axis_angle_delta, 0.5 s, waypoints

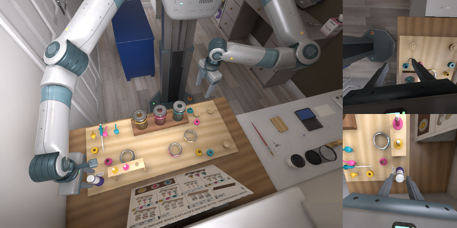R 697 -548 953, 0 0 -100, 100 -9 0, 45. L 350 40 989, 0 0 -100, 97 26 0, 84. Base. Camera 838 -274 1656, -47 15 -87, 20 98 5

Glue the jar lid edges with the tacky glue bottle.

right position: 0.0 0.0 -2.8; rotation: -0.75 -0.65 0.05 0.2
left position: 0.0 0.0 0.0
base: 0.0 0.0 0.0
